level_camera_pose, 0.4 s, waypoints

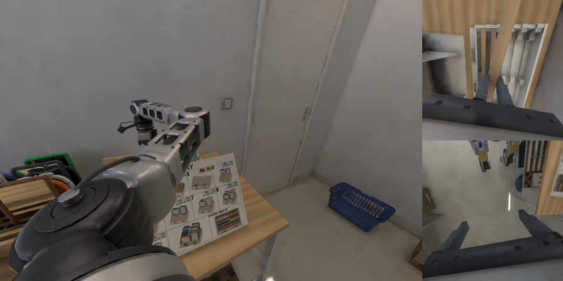R 295 159 -20, 0 100 0, -57 0 82, 110. L -279 327 555, -1 100 -1, -25 1 97, 18. Base. Head 55 25. Camera 563, 0 42 91, 100 0 0
R574540245500600500443500582110 L430582389499600499475501597018 B500500500 E500500

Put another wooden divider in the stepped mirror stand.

L442601403498600499459500591000
